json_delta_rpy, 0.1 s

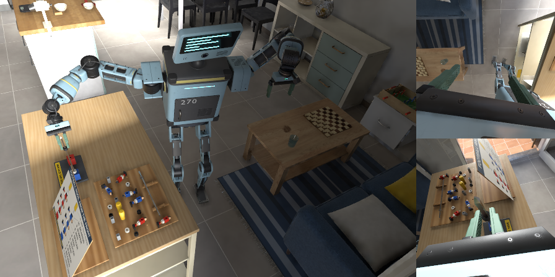R 281 -720 267, 71 19 -68, 25 -97 0, 19. L 334 367 513, 0 0 -100, 0 -100 0, 110. Base. Camera 1423 -359 1403, -67 23 -71, 25 97 8

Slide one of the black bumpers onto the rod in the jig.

{"right": {"position": {"x": 0.0, "y": 0.0, "z": -24.5}, "grip": 0.00}}
